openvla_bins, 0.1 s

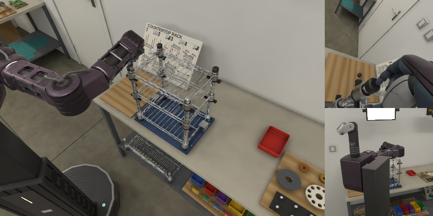R -132 -170 867, 6 61 79, -35 -73 59, 23, tips 12 15 104, 13 64 106, 5 37 62, -8 34 56, -18 33 50. Base. Camera 934, -6 -64 -76

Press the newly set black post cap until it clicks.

128 127 127 128 128 128 78 128 127 128 127 129 127 128 128 128 128 128 128 128 128 128 128 128 128
